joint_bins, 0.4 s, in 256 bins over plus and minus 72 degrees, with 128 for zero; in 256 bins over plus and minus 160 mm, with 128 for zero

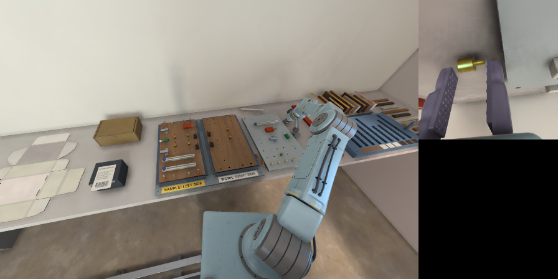R joints 37 68 23 55 -17 48 -55, 745 -297 7, 41 11 -90, -24 97 1, 31. Torso joints 488. Base. Head 2 49. Camera 18 187 656, 65 2 -76, 3 -100 0

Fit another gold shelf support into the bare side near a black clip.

128 130 128 126 128 128 127 109 128 128 128 128 128 128
